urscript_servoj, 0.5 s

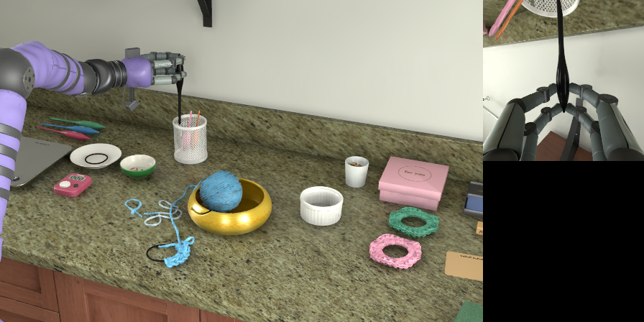R joints -11 33 2 84 -111 47 30, 808 -13 234, 86 -50 -9, 50 86 -6, 14, tips 18 -15 146, 18 15 147, -18 10 146, -18 -9 146. Torso joints 448. Camera -583 -729 790, 82 33 -46, 37 -93 0
servoj([-0.1875, 0.5806, 0.0325, 1.4701, -1.9458, 0.8137, 0.5218])
rq_move(227)
set_thumb([0.018, -0.015, 0.146])
set_index([0.018, 0.015, 0.147])
set_middle([-0.018, 0.010, 0.146])
set_ring([-0.018, -0.009, 0.146])
set_torso([0.448])

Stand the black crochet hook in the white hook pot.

servoj([-0.1926, 0.6365, 0.0365, 1.5667, -2.0631, 0.8859, 0.7008])
rq_move(255)
set_thumb([0.018, -0.003, 0.141])
set_index([0.018, -0.004, 0.139])
set_middle([-0.018, -0.009, 0.138])
set_ring([-0.018, 0.010, 0.137])
